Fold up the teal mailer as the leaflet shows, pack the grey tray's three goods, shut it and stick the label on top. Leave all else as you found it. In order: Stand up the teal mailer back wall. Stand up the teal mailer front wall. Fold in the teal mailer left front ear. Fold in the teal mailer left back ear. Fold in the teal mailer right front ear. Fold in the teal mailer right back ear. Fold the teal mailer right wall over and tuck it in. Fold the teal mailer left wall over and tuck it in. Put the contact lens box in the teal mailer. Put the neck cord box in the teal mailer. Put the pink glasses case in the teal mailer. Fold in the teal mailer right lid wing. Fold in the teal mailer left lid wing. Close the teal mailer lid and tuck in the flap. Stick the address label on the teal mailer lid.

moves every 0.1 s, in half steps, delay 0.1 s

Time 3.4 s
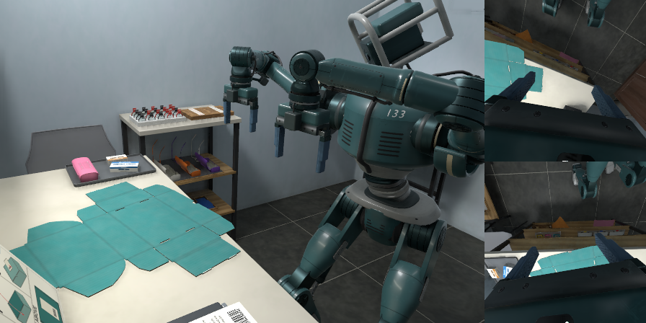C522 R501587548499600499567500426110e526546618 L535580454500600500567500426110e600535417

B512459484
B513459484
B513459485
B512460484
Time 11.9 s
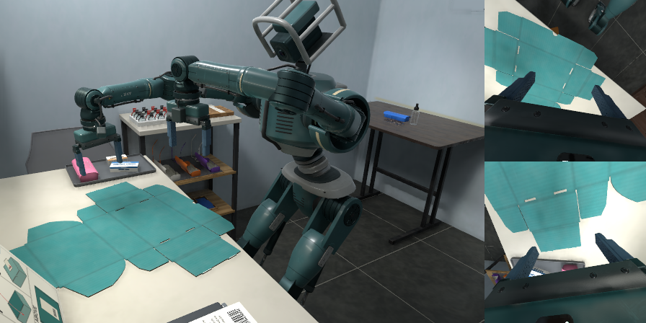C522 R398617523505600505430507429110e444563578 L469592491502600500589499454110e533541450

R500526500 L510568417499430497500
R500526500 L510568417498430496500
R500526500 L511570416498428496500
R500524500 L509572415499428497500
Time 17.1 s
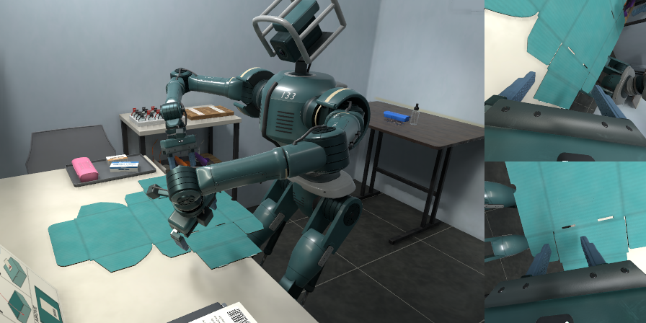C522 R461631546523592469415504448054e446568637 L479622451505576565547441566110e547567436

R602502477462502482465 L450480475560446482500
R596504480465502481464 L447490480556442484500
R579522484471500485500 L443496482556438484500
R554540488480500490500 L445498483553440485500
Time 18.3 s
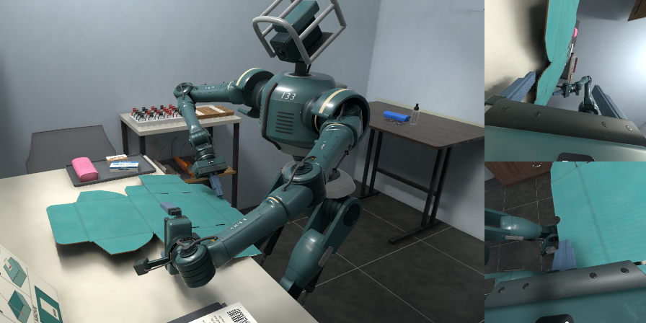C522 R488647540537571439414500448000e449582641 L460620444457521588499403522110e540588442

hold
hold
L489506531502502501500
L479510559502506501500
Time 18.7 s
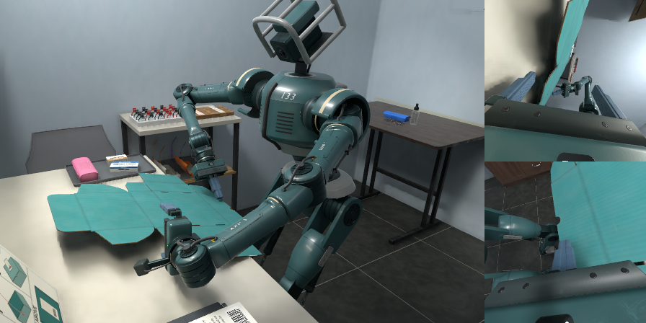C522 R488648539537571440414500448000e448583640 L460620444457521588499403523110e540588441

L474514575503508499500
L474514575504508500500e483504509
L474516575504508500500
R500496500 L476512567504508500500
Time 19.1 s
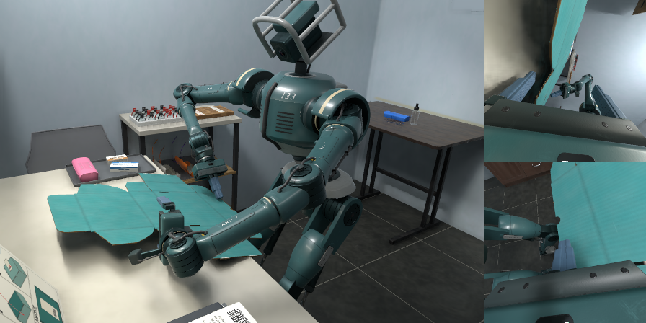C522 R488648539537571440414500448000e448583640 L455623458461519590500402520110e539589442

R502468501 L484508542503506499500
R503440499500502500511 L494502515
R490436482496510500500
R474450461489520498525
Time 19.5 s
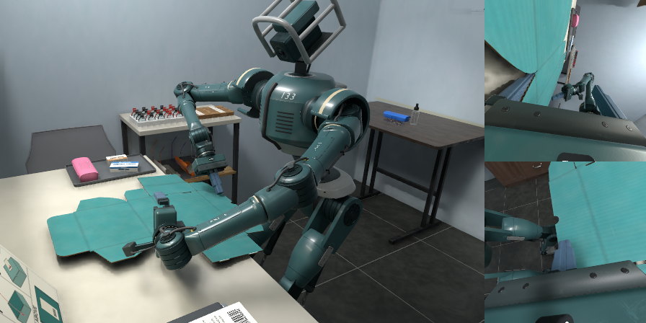C522 R488640539536571439414500449007e449579642 L452625467465517592501402519110e536590445

R461468444486530496500
R453480435484536495525
R449490430484538495500e490532471
R446496431482538494524
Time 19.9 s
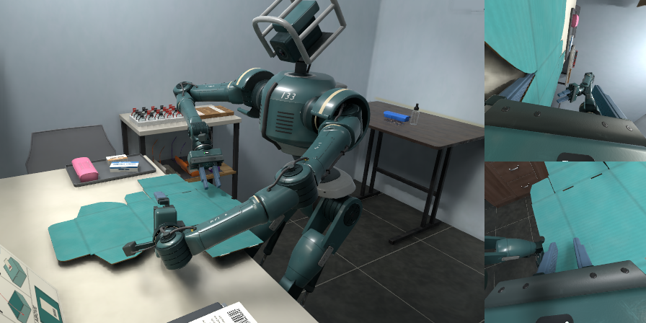C522 R480633527523563426405499470040e447583637 L452625467465517592501402519110e536590445

R448506432482538494500
R451520438484536495500
R469532463489522498500
R489540487
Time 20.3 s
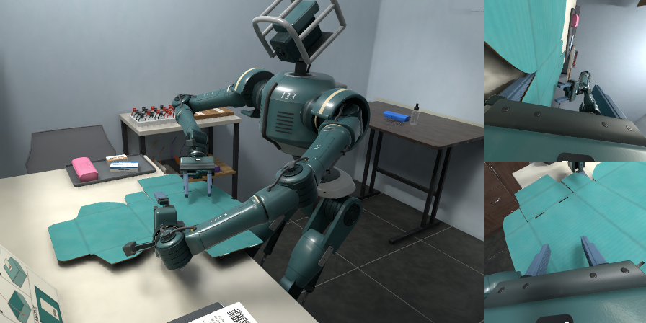C522 R470635513505554416400501495060e449597632 L452625467465517592501402519110e536590445

R498544499499502502500
R500544500
R500540504
hold
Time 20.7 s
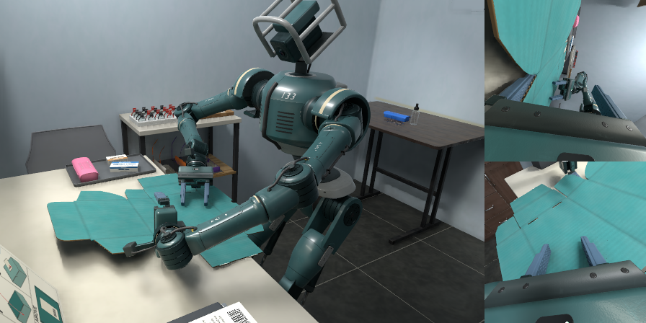C522 R469640512503550414400498495060e451601632 L452625467465518592501402519110e536590445

hold
hold
L510492503494504522495
L524488507486508543490
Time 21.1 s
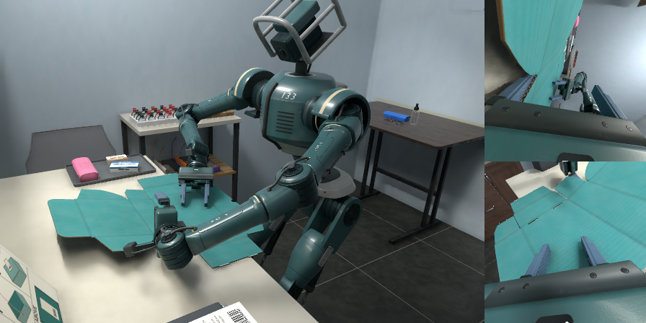C522 R469640512503549413400497495060e451602632 L452625467465518592501402519110e536590445

L530486508484510551500
L532488509484512551491
L529492510482514550500
L529496510478514549489
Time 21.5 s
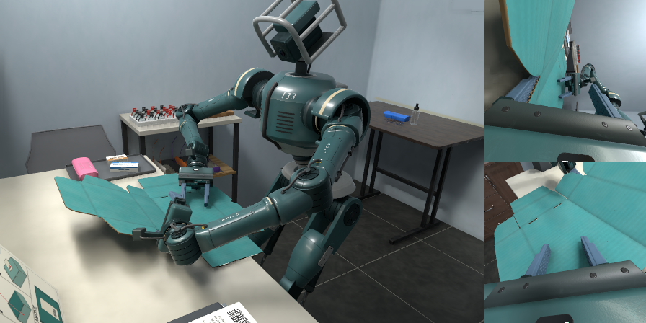C522 R469640512502549413400497495060e451602633 L458623469466517592539413530094e546590439

L529498510478514549500
L529498510477516547488
L526502511475514546500e532490486
L527504514472512546487e535488484
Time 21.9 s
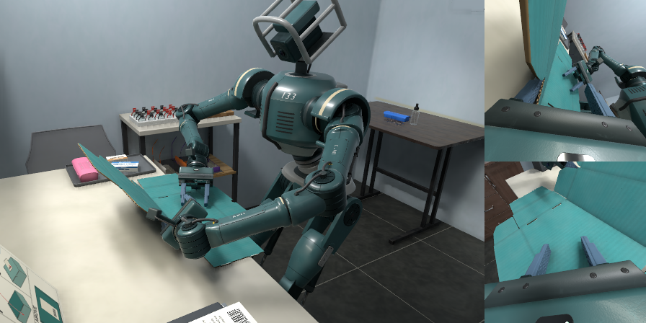C522 R469640512503549413400497495060e451602633 L464623472469523592569439539074e553589436

L527506514471510545500
L526506515471510545484
L527510516470508547500
L530516520469504544480
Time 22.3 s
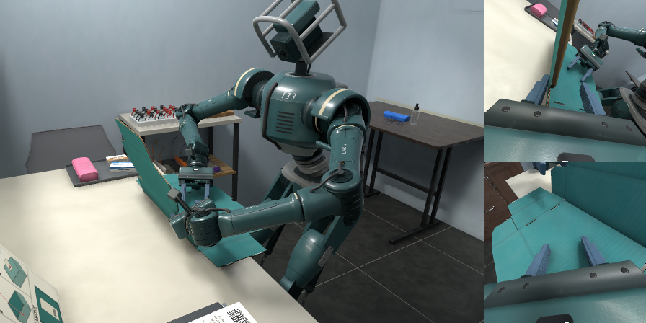C522 R469640512503549413400498495060e451602632 L469624474466531589585470543055e560588434

L535524523471502541500
L536530521477502535500
L527524514488502521500
hold
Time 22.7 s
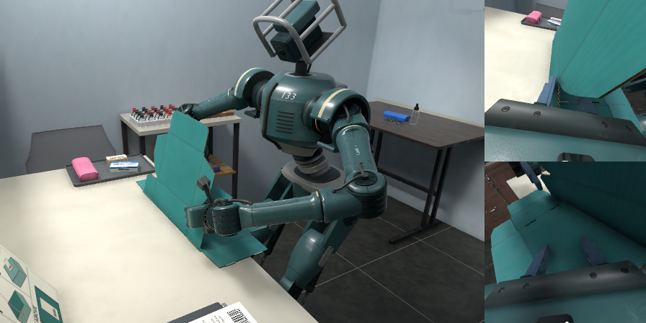C522 R470640512504549413400499495060e451602632 L475627479457538582590507544036e572588432

hold
hold
L491496488512494479515
L479484473522490462533
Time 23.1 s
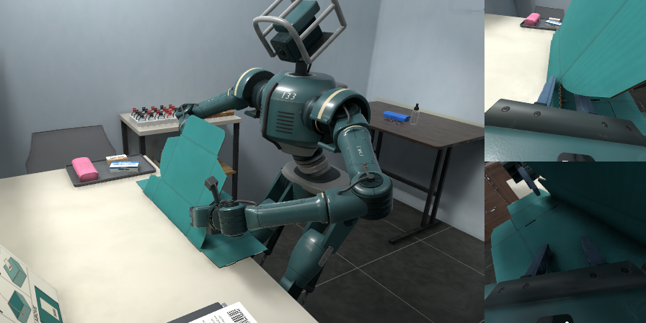C522 R469640512504549413400499495060e451602632 L477628479456538581589512543035e574589432

L469482454524490452500e453480500
L470484440519492453525
L493476426503494472500
L518468420491498492512
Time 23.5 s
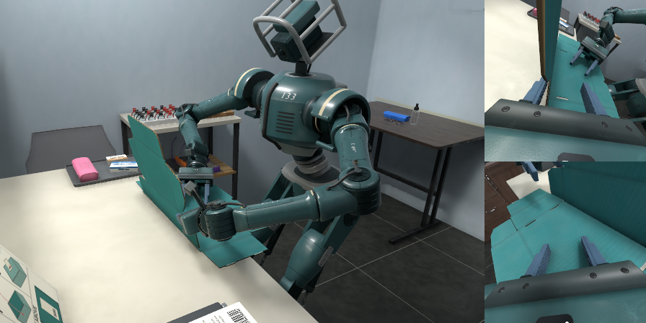C522 R469640512504549413400499495060e451602632 L472624469462538584584476549072e565585432

L533458413484498504500
R497528505 L538466425484498507500
R497496505512498500500 L540484472485498514500
R498462503513490505504 L542506527486498520500
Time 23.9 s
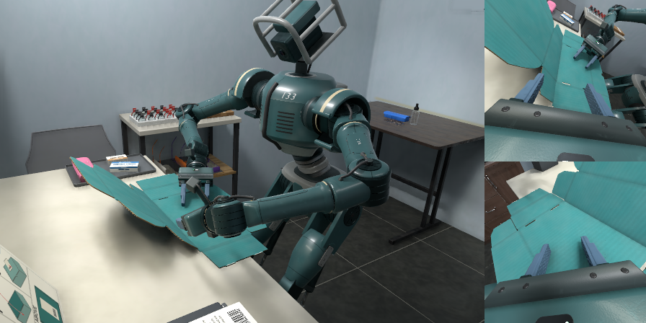C522 R469640512503549413400499496060e451601632 L478616454460545580584482552080e571580431

R501456498515468518500 L543514556487498525500
R503478499519446530508 L546514560489498526500
R496496500519438535500 L545516557487498525500
R493498500519440535504 L544516554488498523500
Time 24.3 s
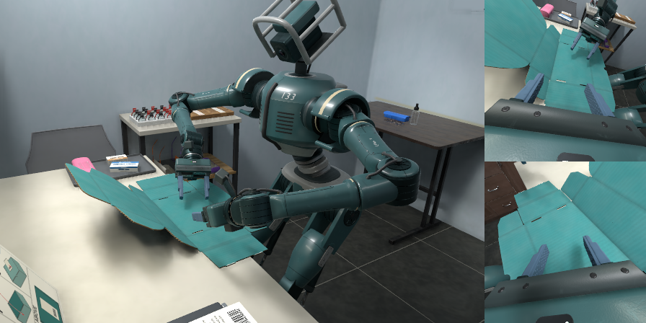C522 R470634513514559421404489474068e444586627 L487618463451545575584501554080e587580431

R495498501519438535500 L544514554488498523500
R496498502519436535503 L545516557487498525500
R495498501519434535500 L545518557487498525500
R495498501518434536504e493474442 L547518558489498526500
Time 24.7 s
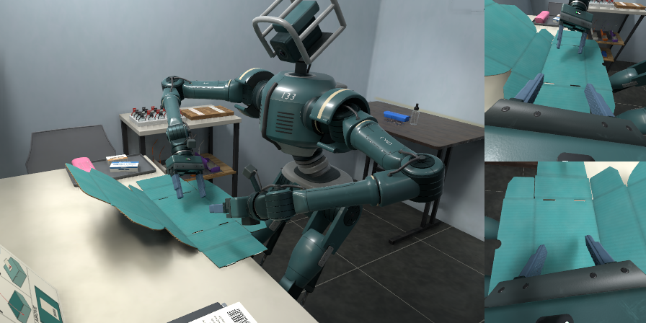C522 R468633513530576443435472429075e439571614 L498622477441542569580524554080e603577435

R492500502518434536500 L545516557490498524500
R489502503518436536504 L545516557488498523500
R487510502519436535500 L545518557487498525500
R486514501519438535500 L544516554487500525500
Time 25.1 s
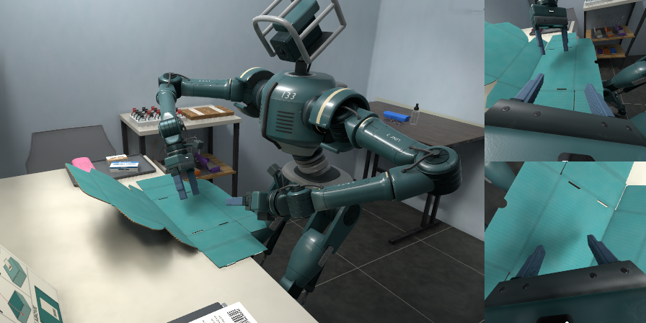C522 R466633513530589465477471407083e439567604 L506625487434537565575540553080e610575438

R490512501512460523500 L530510536493500516500
R496506500506484510500
R499502502 L502502501
hold
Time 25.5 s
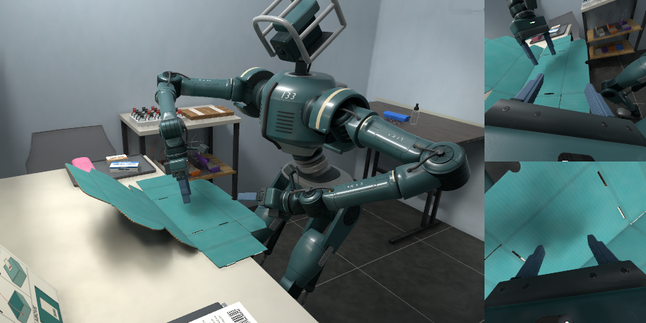C522 R465635513522596481510479403083e440564595 L512627495429533562569552551080e614574439

hold
hold
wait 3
Le501502498
hold
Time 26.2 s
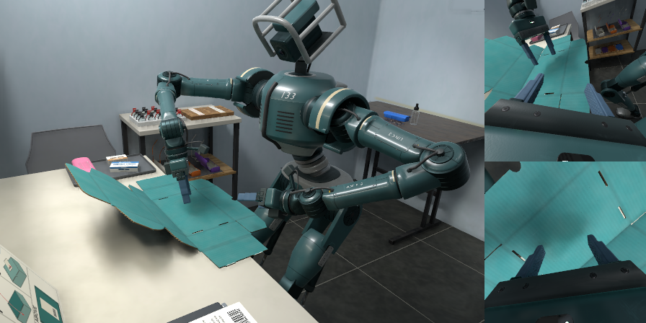C522 R465635513522596482510479403083e440564595 L512627495429533562569552551080e614574439

Le500502500
Le500500500
Le500500500
Le499500502
Le499502502
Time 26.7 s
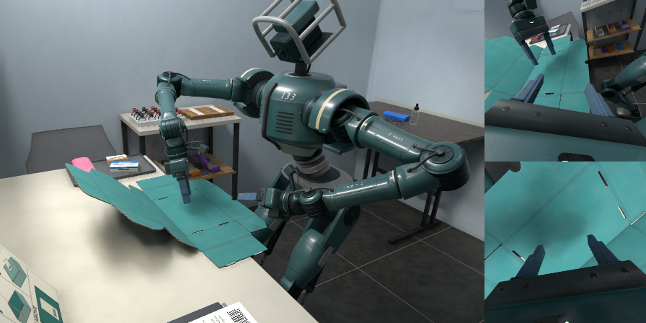C522 R465635513522596481510479403083e440564595 L512627495429533562569552551080e614574439

Le499502502
Le499500502
Le500500500
Le499500502
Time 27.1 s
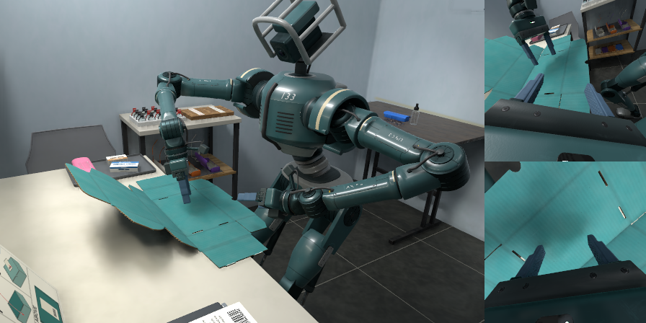C522 R465635513522596481510479403083e440564595 L512627495429533562569552551080e614574439

Le520532514
R498502499500498500504 L501502503e528542519
R493508500506476513500 L512524512497498505500e545568534
R488514500514452527507e509480450 L524546519493494512500e563588551
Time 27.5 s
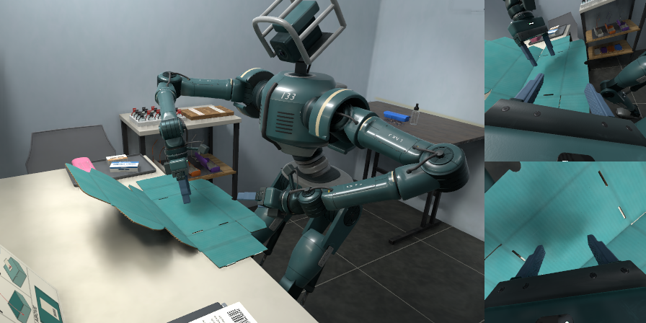C522 R464636513522596482512479403087e440564593 L512627497430533564570552550080e613576439

R485516498519438535500e516474435 L531574514492490514500e573608569
R482516499517440534500 L529596506490488513500
R488520500512460523500 L514592492
R496524500 L490568485
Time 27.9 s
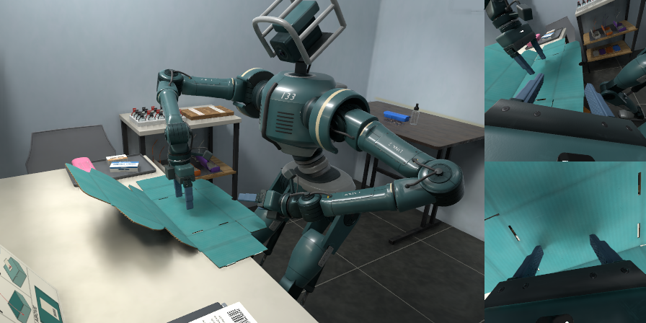C522 R462639513504600498549496413091e442561583 L513633501430529565567556548080e617587443

R500526500 L467526489
R499528502500500500500 L455504494
R499522502 L473504495
hold
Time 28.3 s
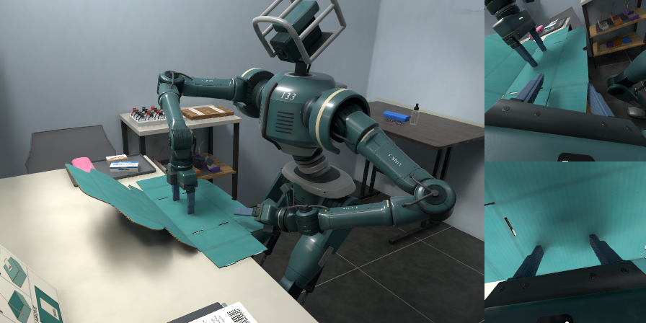C522 R461642513500600499556500417090e443562581 L508642499426530560564559549080e617600448

hold
hold
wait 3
L498500496
hold
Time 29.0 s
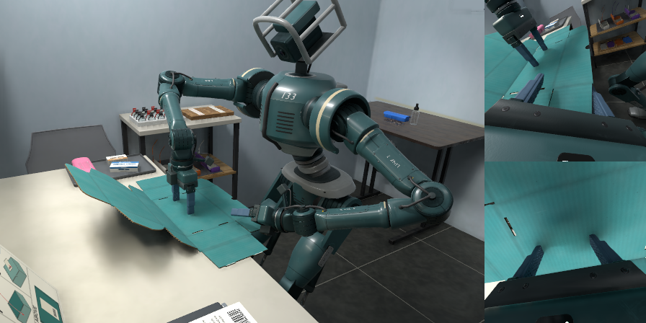C522 R461642513500600499556500417090e443562581 L507642499426530560564559549080e616600448

hold
hold
L500474500501500498500
L500448500505500496491
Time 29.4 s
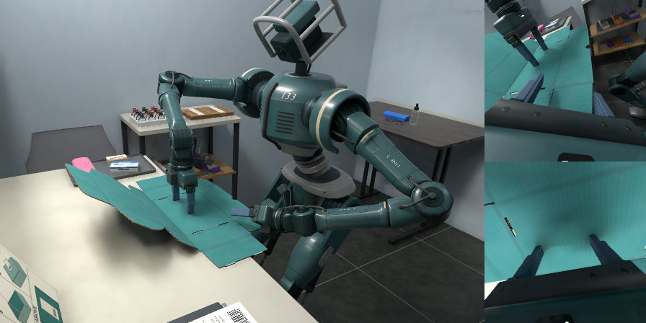C522 R461642513500600499556500417090e443562581 L507642499426530560564559549080e616600448

L491438495513500487500
L481442489521498480482
L472452484527498470500
L464468479531498463482
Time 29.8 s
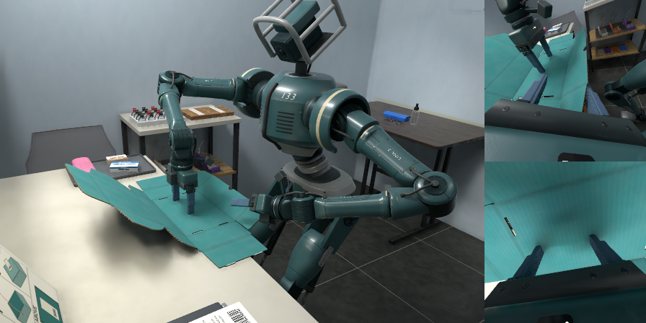C522 R461642513500600499556500417090e443562581 L505631497428531562568549554063e614592443

L458482473532500458500
L456494472533500457487
L455506471531498456500
L455518471527498455491
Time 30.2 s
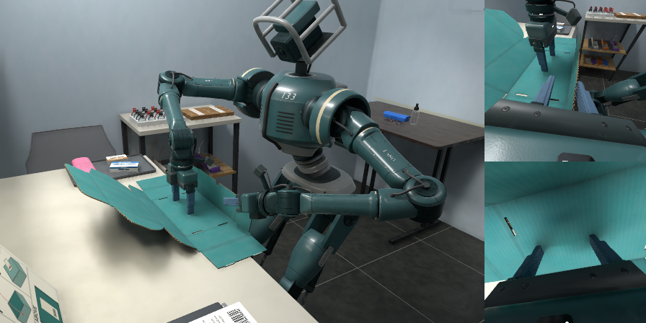C522 R461642513500600499555500417090e443562581 L498626493438535570578515561037e605595440

L455532471522498455500
L458540473516498458500
L471532483508500475500
L488518493
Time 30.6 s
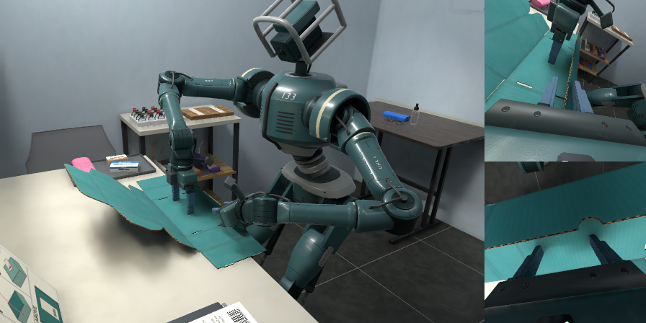C522 R461642513500600499555500417090e443562581 L489632487451541577576477561029e590603439

hold
hold
hold
hold
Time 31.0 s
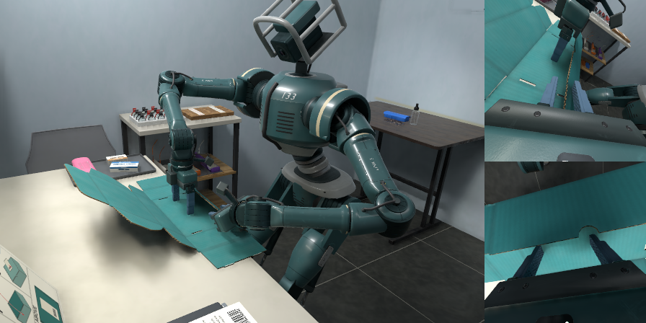C522 R461642513499600499555500417090e443562581 L489632487452541577576476560029e590603439

L510490506490498513500
L529474515483500525500
L545472522476504528500
L552478522472506523500
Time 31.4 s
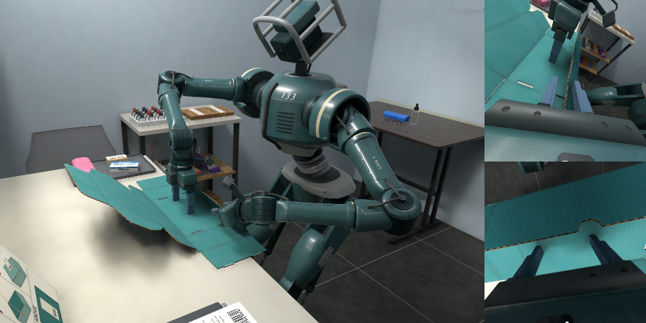C522 R461642513500600499555500417090e443562581 L491629489448542575578486561029e594601438

L563480512468506511500
L570476500469508498490
L579472493475510483500
L583476494480510474481
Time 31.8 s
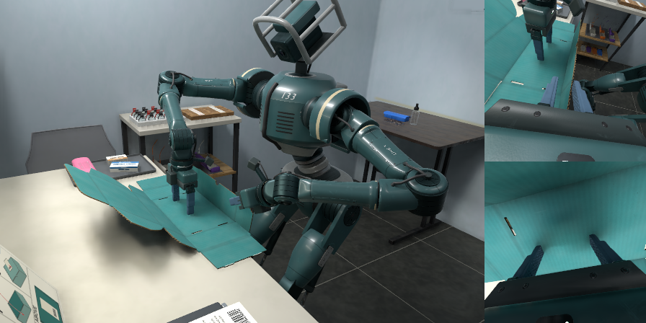C522 R461642513500600499555500417090e443562581 L504624491448553567581506559025e606586437

L579508496486506477500
L569544494490502485490
L533570484492502490500
L492572474492502493500
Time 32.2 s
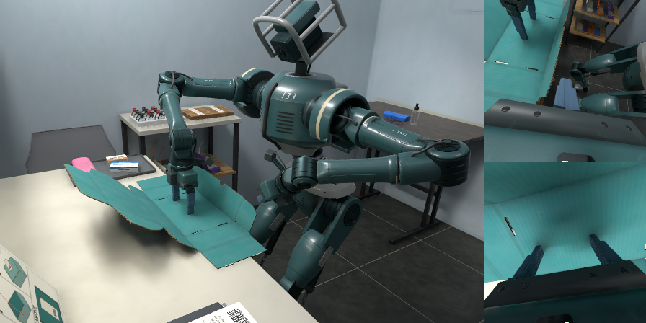C522 R461642513500600499555500417090e443562581 L522627490459568561584500555000e614570440

L453544465495500497500
L432512462
L419494468
L416492480e426570491
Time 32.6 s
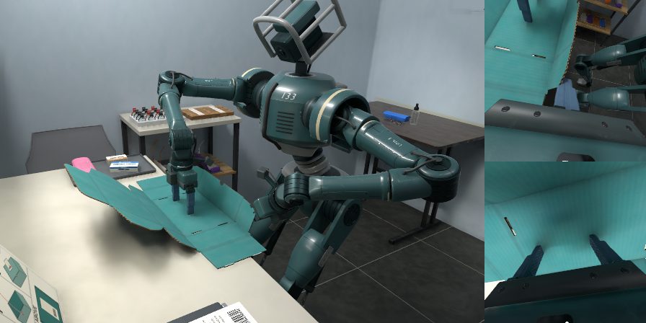C522 R461642513500600499555500417090e443562581 L512634483461570559584501555000e605586437

L415494505
L419496526
L433500546
L445504561
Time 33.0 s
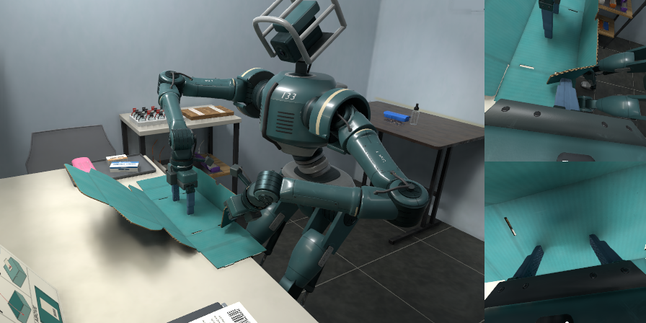C522 R461642513500600499555500417090e443562581 L496633485462571559584500554000e588599436

L469512572
L487518573
L497514547
hold
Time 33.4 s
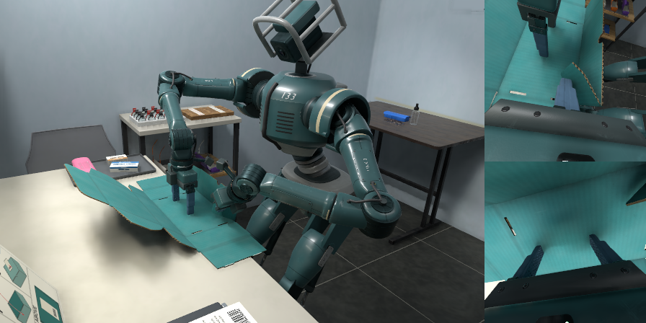C522 R461642513500600499555500417090e443562581 L490635499462571559584500554000e580605438

hold
L500502500
hold
L499498486
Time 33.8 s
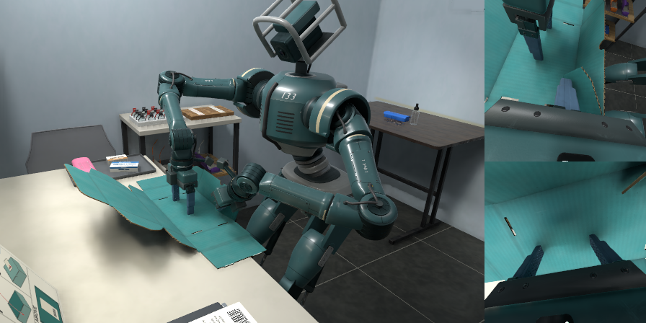C522 R461642513500600499555500417090e443562581 L490635500461571559584500554000e580605439

L497488447
L498478410
L503474393
L506478392
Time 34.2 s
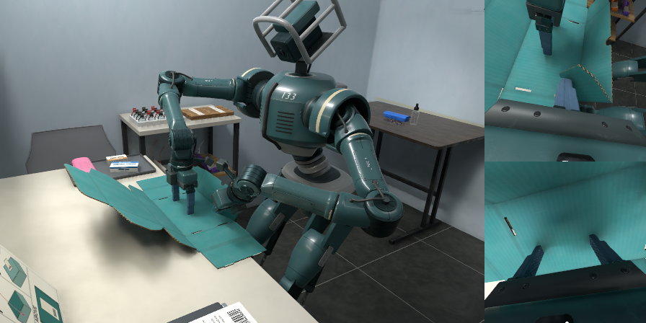C522 R461642513500600499555500417090e443562581 L490633490461571559584500555000e583602437

L498488390
L487500390
L482506389
L474510396
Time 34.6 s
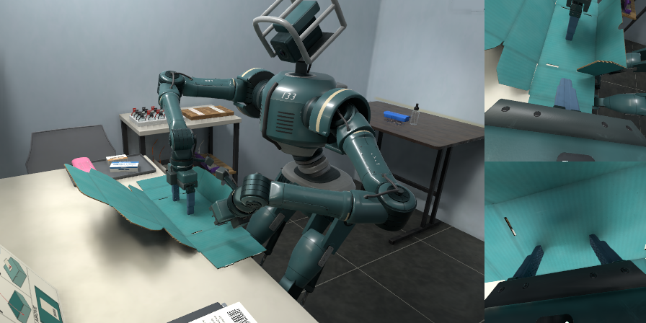C522 R461642513500600499555500417090e443562581 L490630467461570559584501555000e587597436

L450516412
L425524430
L413528443
L412532464
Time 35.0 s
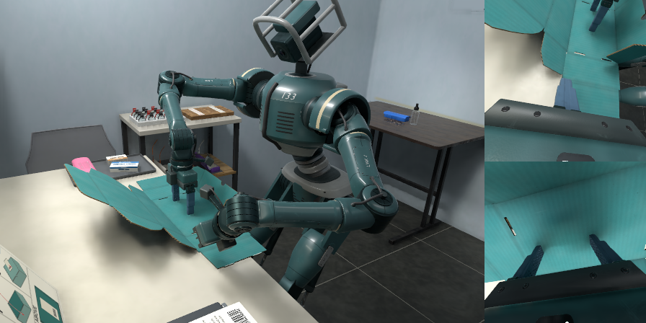C522 R461642513500600499555500417090e443562581 L479633446461570560584500554000e569600437

L423536517
L447530562498496499500
L496506570498488499500
L537480559498482499500
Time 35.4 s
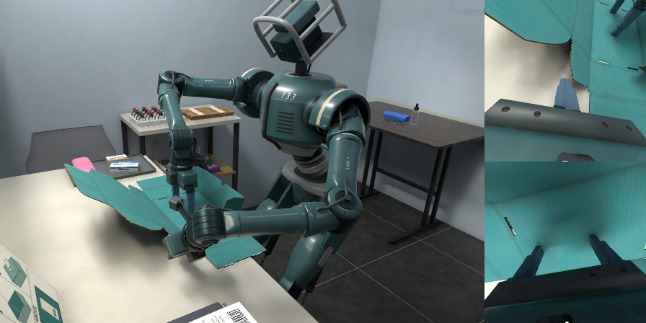C522 R461642513500600499555500417090e443562581 L466638451461571559583500556000e562603439

L548466561500480500500
L534462569500478500500
L511468576501480498500
L490478580501482498500
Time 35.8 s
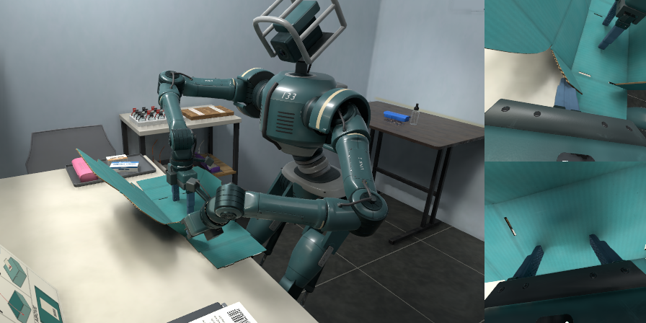C522 R461642513500600499555500417090e443562581 L474631464452571551573501568000e575601437

L470494578502482501500
L456512569502482501500
L445534546500482500500
L445544526500486500500
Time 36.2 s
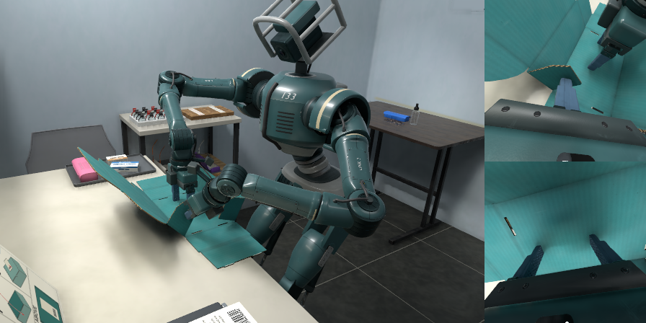C522 R461642513500600499555500417090e443562581 L469630478446571546565500576000e571604438

L467532508
hold
hold
hold
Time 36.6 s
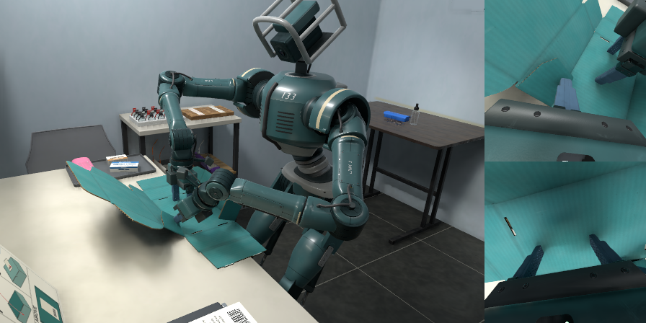C522 R461642513500600499555500417090e443562581 L462636482443571542560501580000e565607441

hold
hold
L499504497501498498500
hold
